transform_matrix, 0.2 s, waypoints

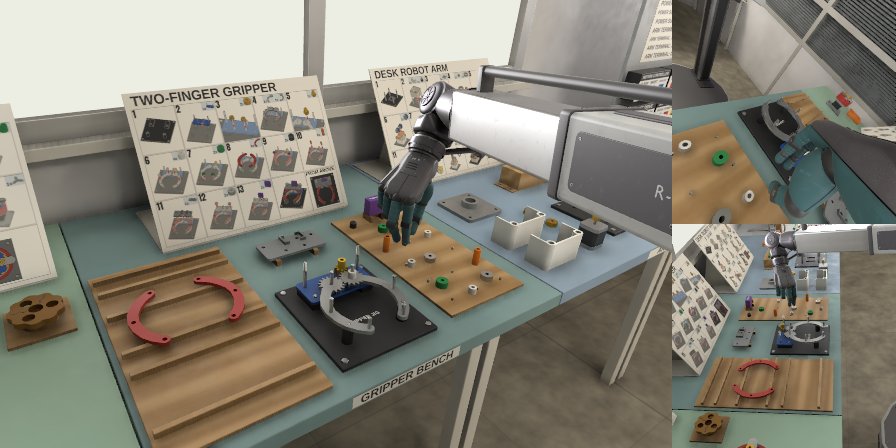R 683 -107 79, 0 1 -100, -40 92 1, 23, tips 15 29 122, 24 67 123, 6 67 123, -9 31 78, -18 33 70. Base. Camera 83 401 510, 75 -45 -48, -49 -87 5
matrix: -0.917 -0.398 -0.003 0.683 -0.398 0.917 0.011 -0.107 -0.001 0.011 -1.000 0.079; gripper: 0.023; thumb: 0.015 0.029 0.122; index: 0.024 0.067 0.123; middle: 0.006 0.067 0.123; ring: -0.009 0.031 0.078; little: -0.018 0.033 0.070
base: 0.000 0.000 0.000

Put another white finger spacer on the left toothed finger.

matrix: -0.855 -0.518 -0.003 0.687 -0.518 0.855 -0.003 -0.129 0.004 -0.001 -1.000 0.051; gripper: 0.024; ring: -0.008 0.031 0.078
